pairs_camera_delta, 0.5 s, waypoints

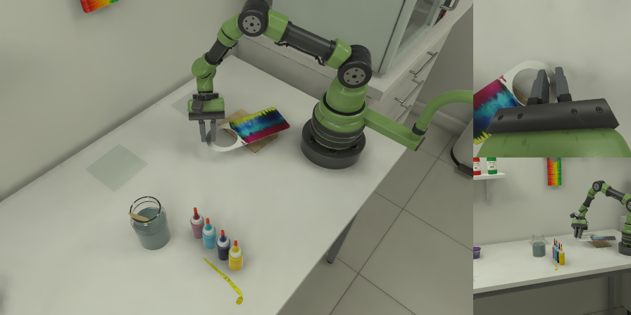R -77 -58 975, 4 97 26, -100 6 -5, 15. Camera 775, 0 -64 -76

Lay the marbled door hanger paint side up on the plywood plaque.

position x=+12 y=+0 z=+43 rotation rx=+0.1 ry=-6.2 rz=-7.0 grip=-2
